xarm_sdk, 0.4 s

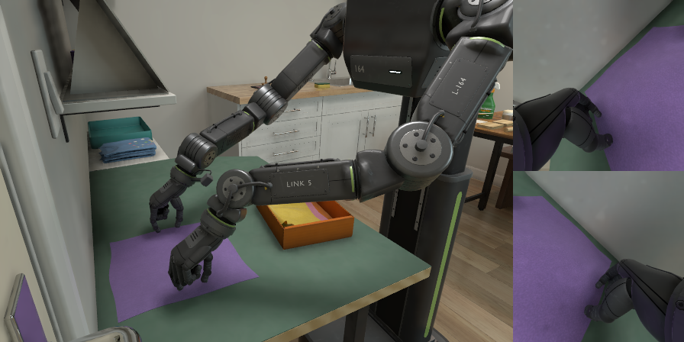R 638 -110 19, 0 0 -100, 100 3 0, 21, tips 12 16 104, 13 62 106, 6 37 62, -8 33 55, -18 32 50. L 632 114 20, 0 0 -100, -100 -3 0, 20, tips 13 -16 104, 13 -62 105, 5 -36 63, -8 -34 56, -18 -33 50. Base. Camera 719 611 435, -38 -85 -37, -91 41 -1
right.set_servo_cartesian([638.3, -109.5, 19.3, -180.0, 0.0, 91.5])
right.set_gripper_position(218)
right.move_thumb(12.2, 16.3, 104.3)
right.move_index(12.9, 62.4, 105.6)
right.move_middle(5.6, 36.8, 62.4)
right.move_ring(-8.0, 33.5, 55.4)
right.move_little(-18.3, 32.2, 49.7)
left.set_servo_cartesian([632.5, 113.6, 20.5, -179.9, -0.3, -88.4])
left.set_gripper_position(213)
left.move_thumb(12.6, -16.4, 104.1)
left.move_index(13.1, -62.1, 105.2)
left.move_middle(5.1, -36.2, 62.5)
left.move_ring(-8.1, -33.6, 55.9)
left.move_little(-18.1, -32.5, 50.4)
base.move(0.0, 0.0, 0.0)

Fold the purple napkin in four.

right.set_servo_cartesian([639.7, -109.8, 15.9, -180.2, 0.1, 91.4])
right.set_gripper_position(216)
right.move_thumb(12.3, 16.1, 104.3)
right.move_index(12.9, 62.5, 105.6)
right.move_middle(5.6, 36.7, 62.5)
right.move_ring(-8.1, 34.2, 54.7)
right.move_little(-18.2, 32.2, 49.8)
left.set_servo_cartesian([633.3, 113.3, 16.5, -179.9, -0.2, -88.4])
left.set_gripper_position(210)
left.move_thumb(12.8, -16.2, 104.1)
left.move_middle(4.8, -36.3, 62.9)
left.move_ring(-8.1, -33.6, 56.1)
left.move_little(-17.7, -32.9, 49.8)
base.move(-0.1, 0.0, 0.0)
